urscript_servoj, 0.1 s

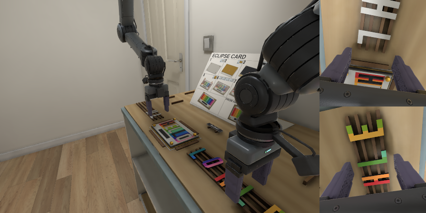R joints -23 68 -80 109 18 -38 -5, -51 -342 53, 0 0 -100, -99 17 0, 74. L joints 10 38 -100 110 -9 -70 7, 33 107 58, 0 0 -100, 98 -18 0, 74. Torso joints 757. Base. Camera -324 -443 348, 51 77 -38, 81 -58 -8
servoj([-0.4097, 1.1830, -1.3940, 1.8953, 0.3159, -0.6639, -0.0947]) # right
rq_move(54) # right
servoj([0.1679, 0.6676, -1.7485, 1.9118, -0.1634, -1.2228, 0.1149]) # left
rq_move(53) # left
set_torso([0.757])
set_base([0.000, 0.000, 0.0000])

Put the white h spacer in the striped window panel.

servoj([-0.4098, 1.1833, -1.3940, 1.8955, 0.3161, -0.6649, -0.0947]) # right
servoj([0.2122, 0.7870, -1.7939, 1.9514, -0.1246, -1.1402, 0.0916]) # left
set_base([0.000, 0.000, 0.0001])
